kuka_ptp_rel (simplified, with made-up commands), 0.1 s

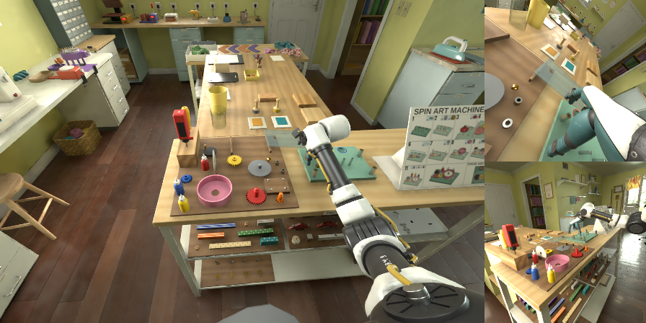R joints 27 36 83 24 -71 15, 557 -509 80, 6 -3 -100, 94 -34 7, 96, tips 15 -11 123, 23 103 125, 6 98 126, -10 40 64, -22 39 59. Torso joints 390. Base. Head -23 42. Camera 76 -38 617, 67 -28 -69, -39 -92 0

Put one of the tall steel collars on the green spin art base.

SET_ring({ring_x 0.0, ring_y -0.1, ring_z 0.9})
SET_little({little_x 0.8, little_y 0.0, little_z 1.1})
